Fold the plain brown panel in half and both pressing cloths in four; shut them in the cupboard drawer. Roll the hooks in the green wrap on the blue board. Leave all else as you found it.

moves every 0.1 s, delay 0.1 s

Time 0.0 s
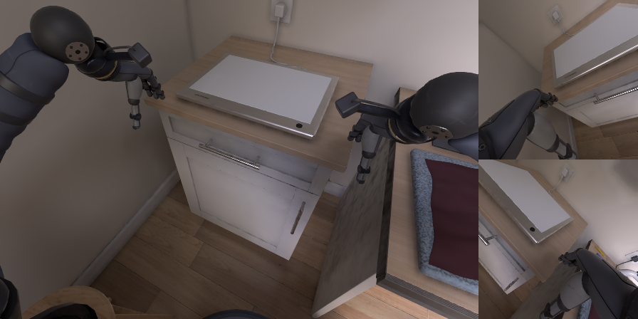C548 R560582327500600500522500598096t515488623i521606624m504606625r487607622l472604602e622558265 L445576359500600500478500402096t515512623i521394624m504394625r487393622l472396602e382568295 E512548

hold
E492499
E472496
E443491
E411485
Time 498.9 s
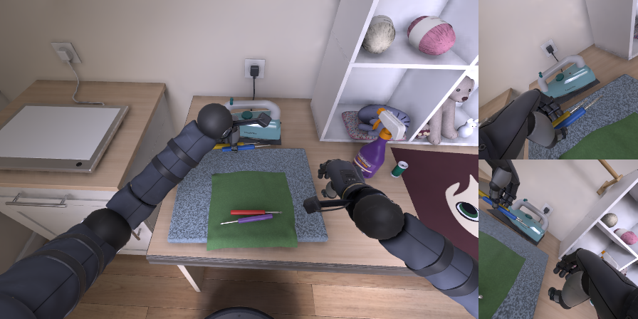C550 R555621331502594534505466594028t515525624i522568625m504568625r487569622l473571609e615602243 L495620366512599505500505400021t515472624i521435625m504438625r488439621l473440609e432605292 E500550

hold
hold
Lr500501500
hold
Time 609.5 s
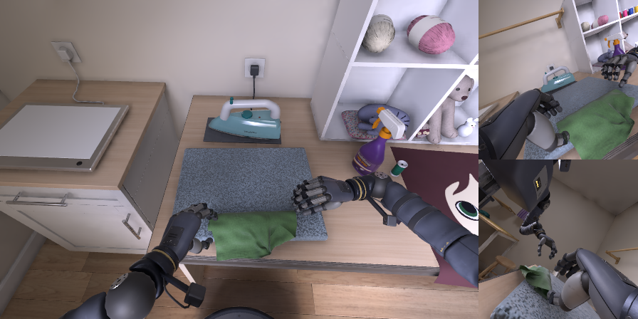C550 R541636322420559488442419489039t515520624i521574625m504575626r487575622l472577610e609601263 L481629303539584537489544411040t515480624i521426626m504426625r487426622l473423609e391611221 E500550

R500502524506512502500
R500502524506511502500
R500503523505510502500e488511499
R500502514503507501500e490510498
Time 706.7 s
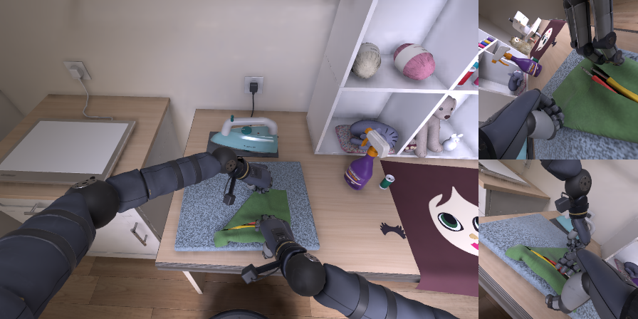C550 R514656306487598515484483597053t515512624i521581625m504581625r487581622l472583609e599616242 L514662352501597524400500504000t516453621i521444625m504445624r487448622l472446609e428593301 E500550

R478506500496510500500
R483507500497508499500
R491507499498505499500
R495507500499504500500
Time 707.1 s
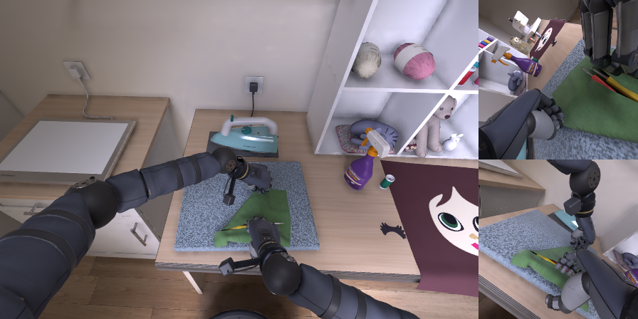C550 R507658306489599511496488599053t515512624i521581625m504581625r487581622l472583609e587623243 L514662352501597524400500504000t516453621i521444625m504445624r487448622l472446609e428593300 E500550

R496507500499503500500
hold
R499501500
R500500500
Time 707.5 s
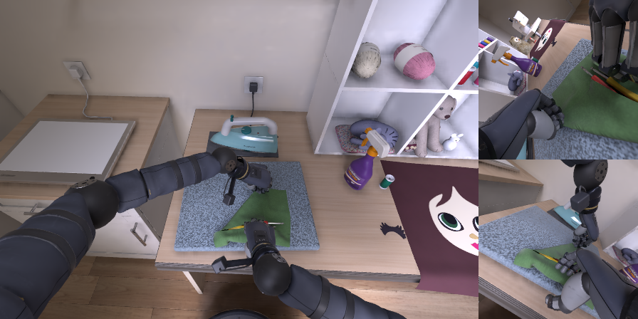C550 R505661306490599510500490599053t515512624i521581625m504581625r487581622l472583609e584624242 L514662352501597524400500504000t516453621i521444625m504445624r487448622l472446609e427593300 E500550

hold
hold
R500501500
R500501501 L500500500
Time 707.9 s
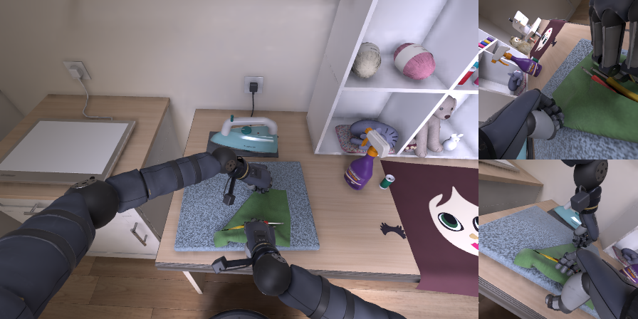C550 R505661306490599510500490599053t515512624i521581625m504581625r487581622l472583609e584624242 L514662352501597524400500504000t516453621i521444625m504445624r487448622l472446609e427593300 E500550

R500502501
Rm500501500
R500501502
R500501503
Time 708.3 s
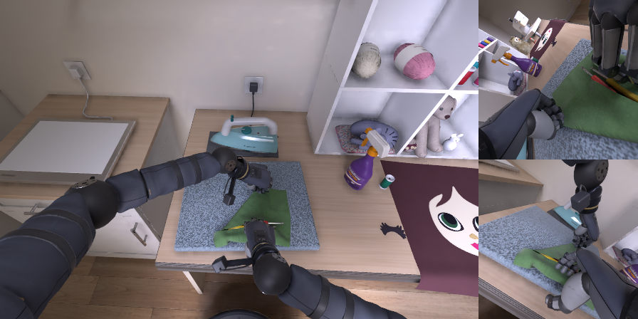C550 R505661306490599511500489599053t515512624i521581625m504581625r487581622l472583609e584624242 L514662352501597524400500504000t516453621i521444625m504445624r487448622l472446609e427593300 E500550

R500501504
R500501504
R500501504
R500501504m501501501
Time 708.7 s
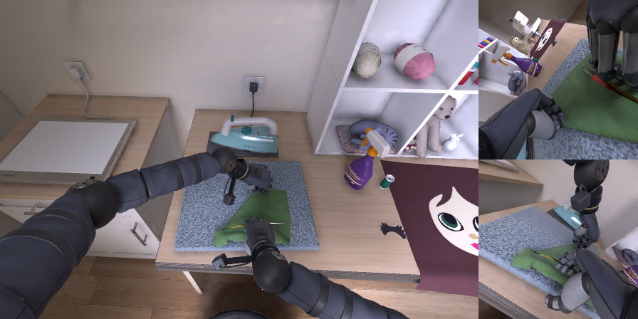C550 R505661308490599511500489599053t515512624i521581625m504581625r487581622l472583609e584624243 L514662352501597524400500504000t516453621i521444625m504445624r487448622l472446609e428593300 E500550

hold
hold
hold
hold
R500498500m499501501 Lt501494497
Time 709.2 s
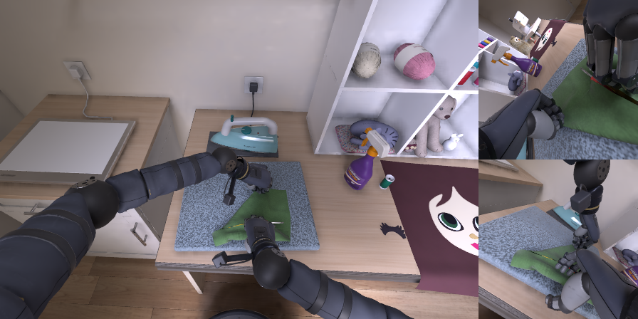C550 R506661309490599511500489599053t515512624i521581625m505581625r487581622l472583609e583624244 L514662352501597524400500504000t516453621i521444625m504445624r487448622l472446609e427593300 E500550

R500494500 Lt500501500i500503499m500499500r500497500l500497500
R501492501 L501499500t499513502i500494500m500492501r500491500l500490500
R503492501m500500499 L501498500500499500500t499514503i500495501m500494501r500491500l500491500
R513491499504500499500m500499499 L500493499498496500500t500518503i500489501m500490501r500491500l500489500
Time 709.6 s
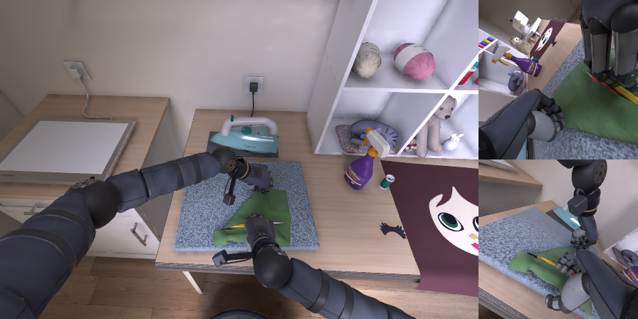C550 R506659309490599510500490599054t515512624i521581625m504582626r487581622l472583609e584624244 L514661352501597524400500504004t515460622i521442624m504440625r487442622l472440609e428593300 E500550

R524491497508499497500 L499488498496492500500t500508501i500495500m500496500l501495500
R529491495509498496500 L499485498496491500500t500508500i500493500m500493500r500492500l501492500
R529491495509498496500 L500486498496490499500t500503500i500498500m500498500r500496500l500497500
R527493497508497497500 L499489497496488499500t500505500i500496500m500496500r500495500l500496500e492495501
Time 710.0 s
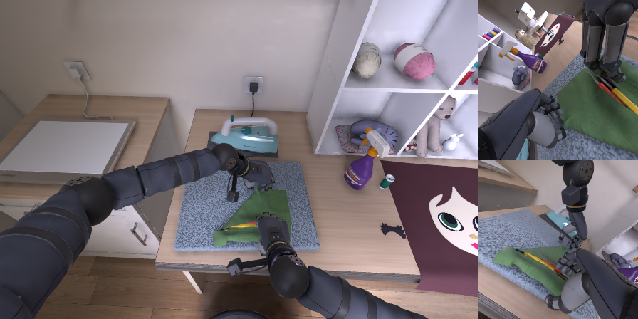C550 R516655308494598521498479598054t515512624i521581625m504581625r487581622l472583609e592620241 L514657351499598519400500493025t515473624i521433625m504433625r487433622l473430609e426591301 E500550

R525496499506496499500 L497493495497486499500i500497500r500497500l500497500e491497499
R523498500506496500500 L496495493497484499500r500497500
R523498500506496500500 L497496492497484499500t500502500i500498500m500498500r500498500l500498500
R524498499505495500500 L497495493497484499500
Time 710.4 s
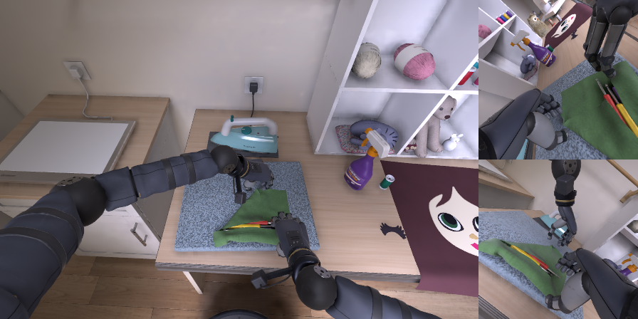C550 R526653308494595530492470595054t515512624i521581625m504581625r487581622l472583609e604613237 L513654348497599514404501472031t515476624i521430625m504430625r487429622l473427609e422591300 E500550

R524498499505495500500 L496495493497484499500i500499500r500499500l500499500
R524498500506495500500 L496495493497484499500t500501500i500499500
R524498500506496500500 L497495493498484499500t500501500i500499500m500499500r500499500l500499500
R524498500506496500500 L497495493498484499500t500501500
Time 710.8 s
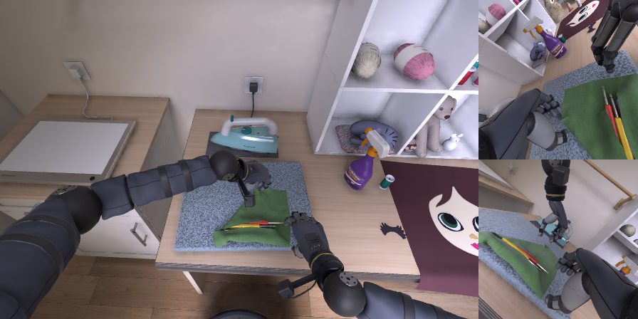C550 R537652308492592537485462591054t515512624i521581625m504581625r487581622l472583609e616603234 L511652345495600509413500450034t515478624i521429625m504429625r487428622l472426609e420594298 E500550

R523498500505495500500 L497496493497484499500
R521499500504494500500 L498498493497484499500
R519500501502493501500 L500500491497483499500t500501500i500499500r500499500l500499500
R518500502502493501500 L501502490497483498500
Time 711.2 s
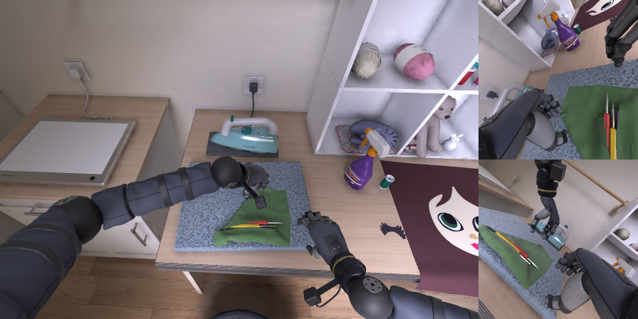C550 R546651308489590543478456587054t515512624i521581625m504581625r487581622l472583609e624592232 L510650342496600504428500431035t515478624i521428625m504428625r487427622l472426609e419598294 E500550

R518499502502493501500 L502502490497483498500e506510494
R518500502502492502500 L502502491497483499500
R518500502501492502500 L502502491497484499500m500499500
R518500502501493501500 L501502490497484499500
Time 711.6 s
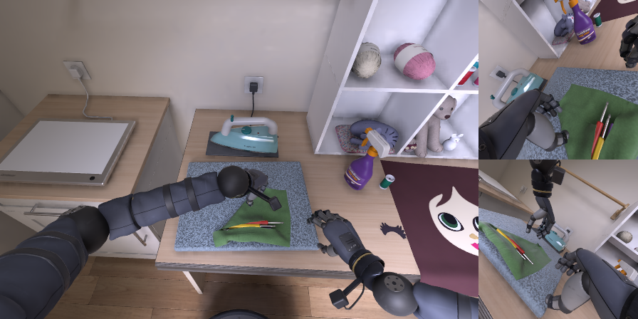C550 R553651309481588543469453583054t515512624i521581625m504581625r487581622l472583609e629582231 L511651338498600499448498415036t515479624i521427625m504428625r487426622l472425609e422602291 E500550

R517499502502493501500 L501502490497483499500
R517499502502493502500 L501502490497483499500
R516500502501493502500 L501502491497484499500
R511500501 L501501495498490499500
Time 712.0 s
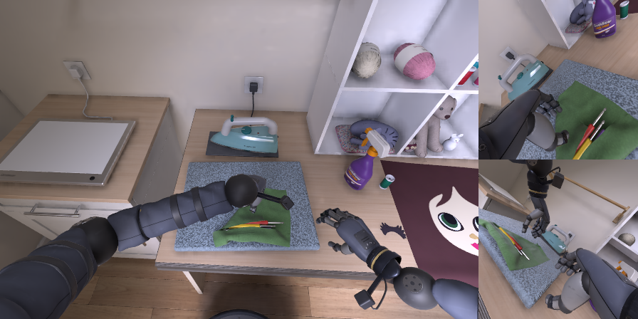C550 R561651310475587543461450578054t515512624i521581625m504581625r487581622l472583609e632574231 L511652334501600494471494405037t515479624i521427625m504427625r487426622l472425609e426607288 E500550

hold
hold
R499500500500500500500 L500500499
hold
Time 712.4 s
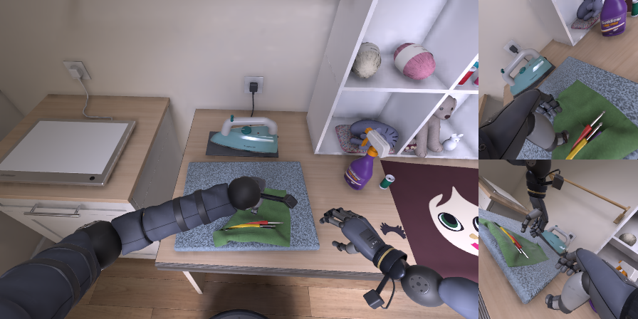C550 R562651310474587542460450577054t515512624i521581625m504581625r487581622l472583609e633572231 L512652333502600493476493403037t515479624i521427625m504427625r487426622l472425609e428609286 E500550

hold
L500500500
hold
L499501498500499499500t500505500i500496500m500496500r500496500l500495500
L499503493499497496500
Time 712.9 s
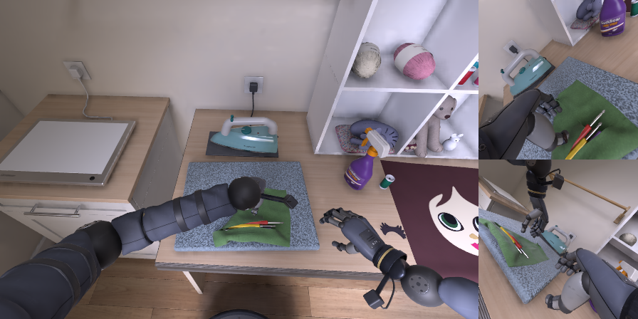C550 R562651310474587542460450577054t515512624i521581625m504581625r487581622l472583609e633572231 L512652333502600493476493403037t515479624i521427625m504427625r487426622l472425609e428609286 E500550

L500504490499495494500t500508500i500492500m500493500r500493500l500493500
L500504490499494493500l500495500
L499505489499494493500t500507500i500493500m500493500r500493500l500494500
L499505489499494493500t500505500i500495500r500494500l501498500e492506489
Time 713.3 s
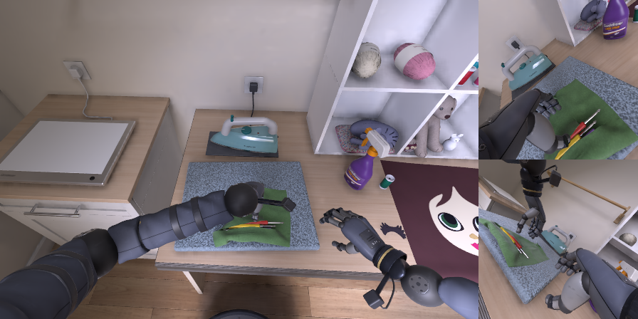C550 R562651310474587542460450577054t515512624i521581625m504581625r487581622l472583609e633572231 L512653329510599492482494402052t515486624i521420625m504420625r487420622l472417609e426612282 E500550

L500505489499494493500t500506500i500494500m500494500r500494500l500494500
L500505489498495493500t500506500i500495500m501494500r500494500l501496500
L500506490499495493500t500506500i500494500m501494500r500494500l500495499
L502506491500495493500t501505500i500495500m500495500r500495500l500496498
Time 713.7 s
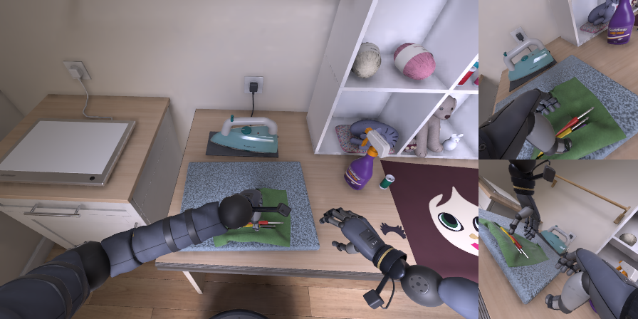C550 R562651310474587542460450577054t515512624i521581625m504581625r487581622l472583609e633572231 L512655324521597491490493401066t514493624i521413625m504413625r487412622l472410609e423615277 E500550

L502507493499496493500t501506500i500494500m500494500r500494500l500494498
L503507494499496493500t500505500
L502507495500497495500
L501505497
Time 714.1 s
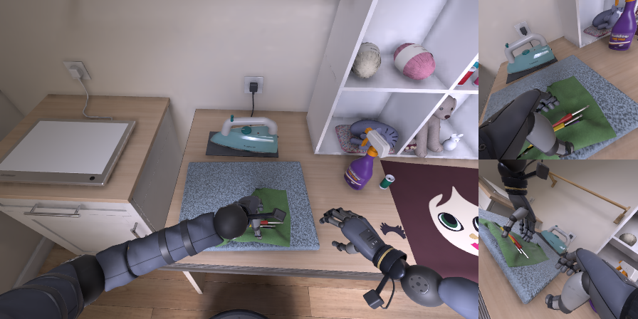C550 R562651310474587542460450577054t515512624i521581625m504581625r487581622l472583609e633572231 L514658321532595492495493400080t515500624i521406625m504406625r487405622l473406607e421618272 E500550

L501504498500500499500
L501504499
L501504500
L500502500
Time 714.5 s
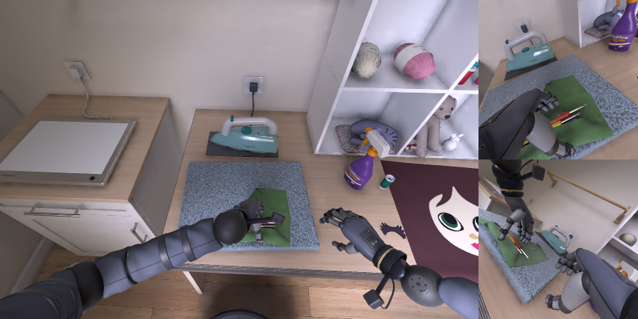C550 R562651310474587542460450577054t515512624i521581625m504581625r487581622l472583609e633572231 L514660320534594492496493400082t515502624i521405625m504405625r487404622l473405607e421618270 E500550

hold
hold
hold
L500500499501500500500i500499500m500499500
L500501498502500501500t500501500r500499500l499498499
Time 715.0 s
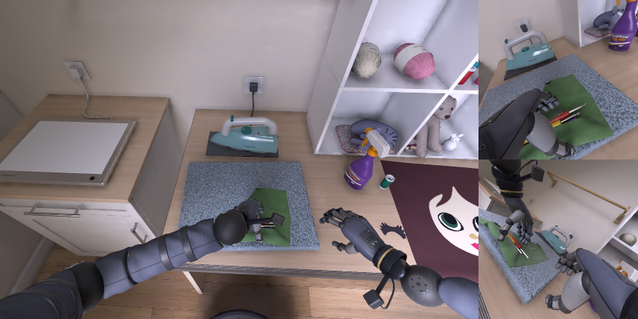C550 R562651310474587542460450577054t515512624i521581625m504581625r487581622l472583609e633572231 L514661320534594493496494400082t515502624i521405625m504405625r487404622l473405607e421619269 E500550

L500502497502500501500i500499500m500499500
L501502497502500501500
L500501497502500501500
L500501497502500500500
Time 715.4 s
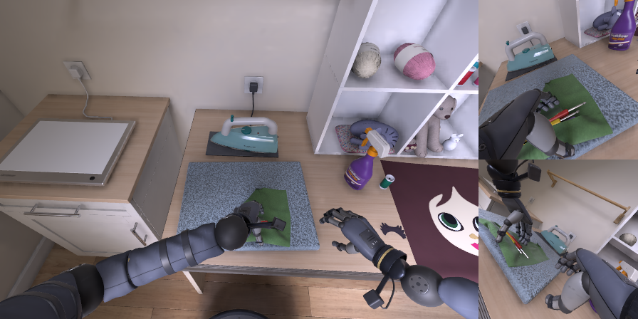C550 R562651310474587542460450577054t515512624i521581625m504581625r487581622l472583609e633572231 L514662319532595496496497400084t515503624i521404625m504404625r487403622l473406607e421619268 E500550

L499501497502500500500
L500501496
L500500496502500500500
L500500496
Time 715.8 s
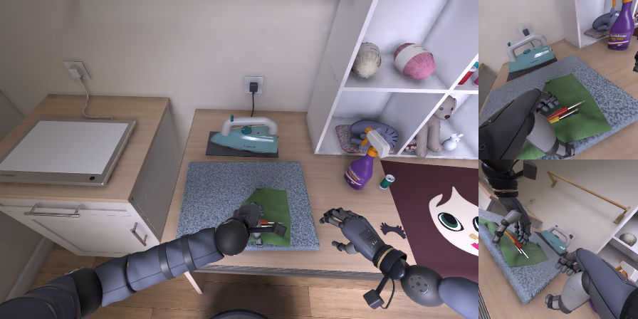C550 R562651310474587542460450577054t515512624i521581625m504581625r487581622l472583609e633572231 L514662318532595498496499400084t515503624i521404625m504404625r487403622l473406607e421620267 E500550

hold
hold
hold
L500499502498500500500t500499500i500501500m500501500r500501500l500498499
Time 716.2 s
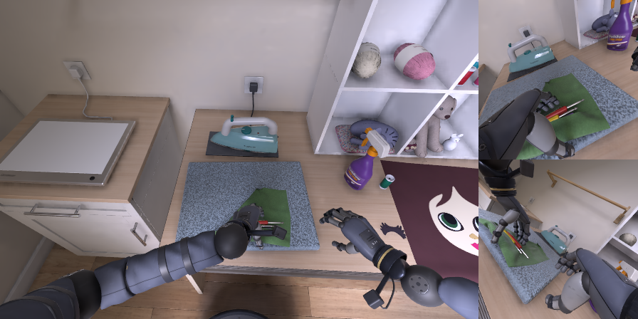C550 R562651310474587542460450577054t515512624i521581625m504581625r487581622l472583609e633572231 L514662317532595499496500400084t515503624i521404625m504404625r487403622l473406607e421620266 E500550

L501498504496500500500m500501500r500503500l500499500
L501498505495500500500t500494501i500503500m500502500r500506500l500502501
L501498505494500500500t500497500i500503500m500503500r500502500l499499500
L500497505494500500500t500495500m500501500r500504500l500503501
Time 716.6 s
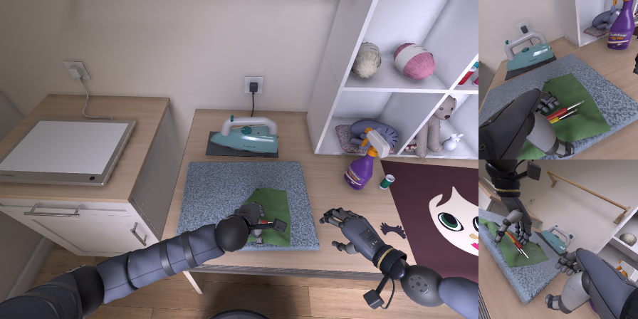C550 R562651310474587542460450577054t515512624i521581625m504581625r487581622l472583609e633572231 L514661318532594493496494400079t515500625i521406625m504405625r487408622l473407608e421619268 E500550

L500497505495500500500t500499500i500503500m500503500r500502500l500501501
L500499505497500500500t500498500m500502500r500505500l500504501
L501499505498500500500t500492500i500505500m500504500r500504500
L501499504498500500500t500499500i500501500m500501500e502497507
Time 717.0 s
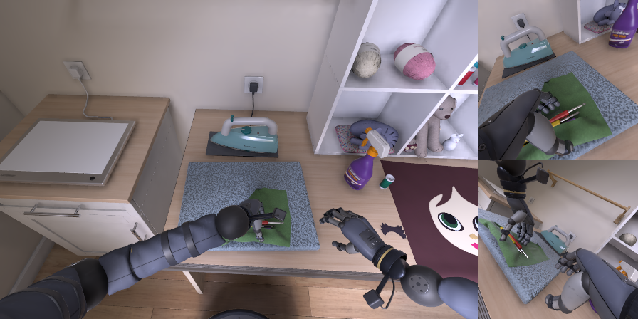C550 R562651310474587542460450577054t515512624i521581625m504581625r487581622l472583609e633572231 L515661320532594487496488401073t515497625i521409625m504408625r487411622l473411609e423618271 E500550

L501500504t500496500i500504500m500502500r500503500l500502500e501497507
L500501505499500501500m500503500
L501500505499500500500t500497500i500505500m500505500r500504500l500504500
L501499504498500500500t500496500i500505500m500505500
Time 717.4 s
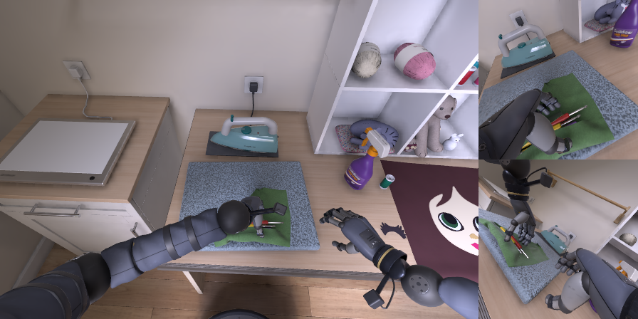C550 R562651310474587542460450577054t515512624i521581625m504581625r487581622l472583609e633572231 L515660322532594485496486401064t515492625i521414625m504412625r487415622l473413609e423617273 E500550

L500500504i500505500m500505500r500505500l500504500
L500500504499500500500t500496500i500505500m500505500l500503500
L501500504499500500500t500496500i500505500m500505500r500505500l500505500
L501500504t500496500i500505500m500505500r500504500
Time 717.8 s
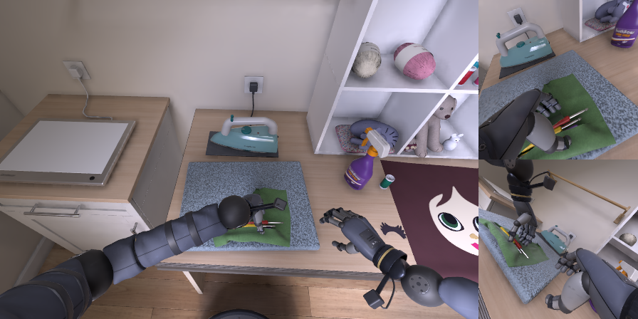C550 R562651310474587542460450577054t515512624i521581625m504581625r487581622l472583609e633572231 L515660324532593483496483401054t515488625i521420625m504418625r487420622l473418609e424617275 E500550

L500500504t500496500i500505500m500505500r500505500l500505500
L500501503t500496500i500504500m500505500r500504500
L500501503t500496500i500505500m500505500r500506500l500505500
L501501503501500500500t500495500i500504500m500505500
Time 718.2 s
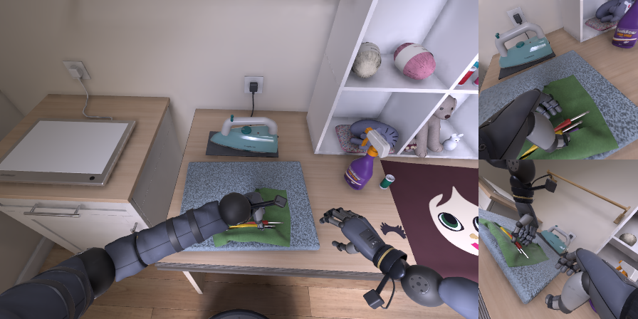C550 R562651310474587542460450577054t515512624i521581625m504581625r487581622l472583609e633572231 L515661325532593483496483402043t515483625i521426625m504424625r487426622l472424609e425616275 E500550

L501500503t500495500i500503500m500504500
Lt500498500i500501500m500501500r500503500l500503500
Lt500493499i500504500m500502500r500505500l500506500
Lt500499500i500501500m499500500r500500499l500501500
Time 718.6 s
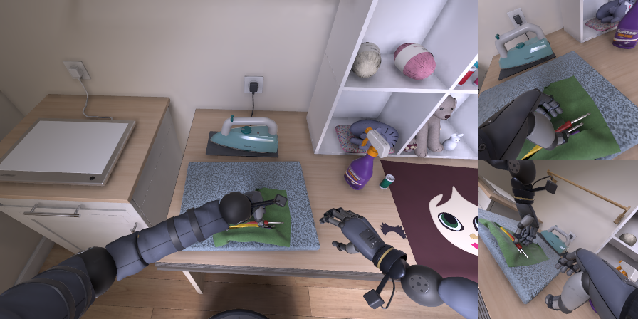C550 R562651310474587542460450577054t515512624i521581625m504581625r487581622l472583609e633572231 L516661326532593484496484401034t515478625i521430625m504429625r487431622l472428609e425616276 E500550

Lt500499500m500501500r500497500l500498500
Lm500501500r500497500
L500501500503500500500
L500501500505500500500t500499500
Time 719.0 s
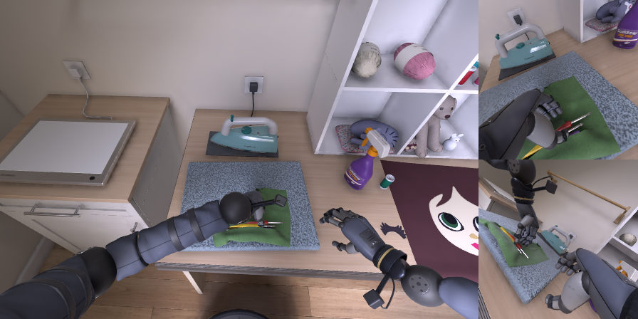C550 R562651310474587542460450577054t515512624i521581625m504581625r487581622l472583609e633572231 L516661326532593484496484401031t515476624i521431625m504430625r487430622l472428609e425616276 E500550

L500501500506500499500
L500500500506500499500r500503500l500503500
L499501500504500500500t500495499i500503500m500501500r500506500l500506500
L499501501t500498500m500503500r500502500l500502500
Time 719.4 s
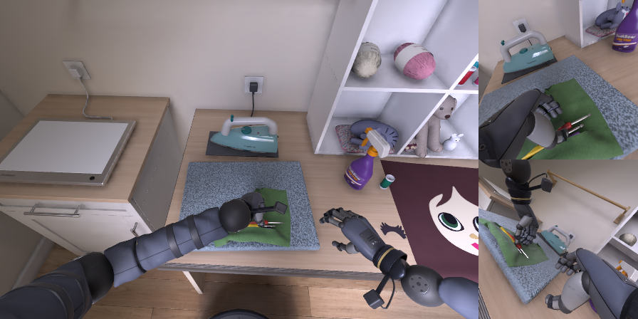C550 R562651310474587542460450577054t515512624i521581625m504581625r487581622l472583609e633572231 L516661327532594492496493400030t515475624i521431625m504430625r487431622l472429609e425617274 E500550

L499501502t500495499m500501499r500501500l500501500
L500500503t501491498i500504499m500503499r500503500l500503500
Lt500494499i500502499m500501500
L500500502t500496499i500502499m500501500r500503500
